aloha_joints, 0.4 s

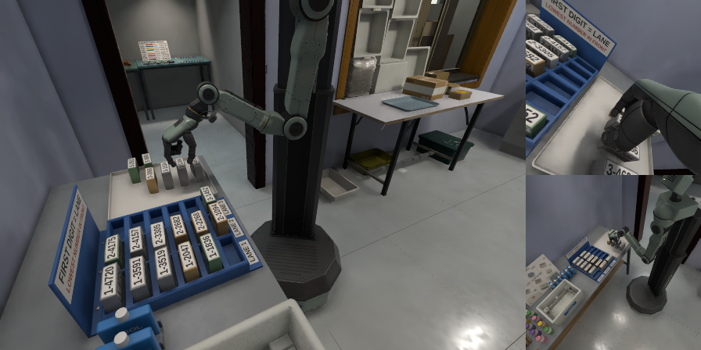R joints 70 0 121 7 -83 -9, 289 -430 137, 2 -2 -100, 52 -85 3, 22, tips 20 27 149, 20 84 150, 8 52 89, -13 48 80. Torso joints 730. Base. Camera 1047 -25 587, -84 -12 -54, -13 99 -1
[1.216, 0.005, 2.110, 0.130, -1.445, -0.164, 0.19, 0.020, 0.027, 0.149, 0.020, 0.084, 0.150, 0.008, 0.052, 0.089, -0.013, 0.048, 0.080, 0.730, 0.000, 0.000, 0.000]

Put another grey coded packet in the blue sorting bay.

[1.406, 0.040, 2.029, 0.239, -1.427, -0.337, 0.19, 0.019, 0.027, 0.149, 0.019, 0.084, 0.150, 0.008, 0.052, 0.089, -0.013, 0.048, 0.080, 0.730, 0.000, 0.000, 0.000]
